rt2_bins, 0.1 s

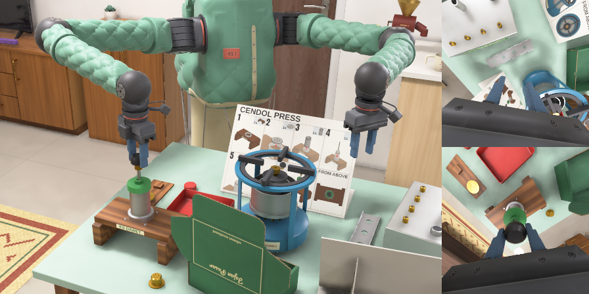R 823 -518 272, 0 -1 -100, 90 44 0, 42. L 983 68 300, 0 0 -100, 19 -98 0, 42. Base. Camera 2158 -685 992, -85 26 -45, 28 96 1

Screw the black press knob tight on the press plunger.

0 128 128 128 128 128 128 129 128 128 128 128 128 128 157 128 128 128
